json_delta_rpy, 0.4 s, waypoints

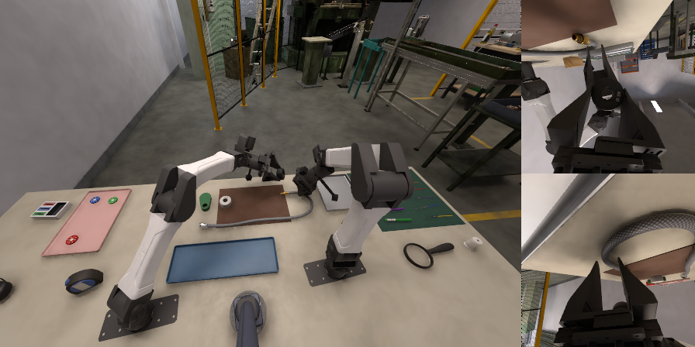R 379 -303 838, 31 48 -82, -84 55 0, 32. L 435 -207 917, -28 -91 -31, 86 -38 34, 50. Camera -81 -17 1468, 69 -15 -71, -21 -98 0

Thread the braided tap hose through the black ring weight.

{"right": {"position": {"x": 1.0, "y": 0.2, "z": -5.0}, "rotation": {"roll": -0.1, "pitch": 0.3, "yaw": 0.2}}, "left": {"position": {"x": 0.0, "y": 0.1, "z": 0.0}, "rotation": {"roll": 0.1, "pitch": -0.1, "yaw": 0.1}, "grip": 0.53}}
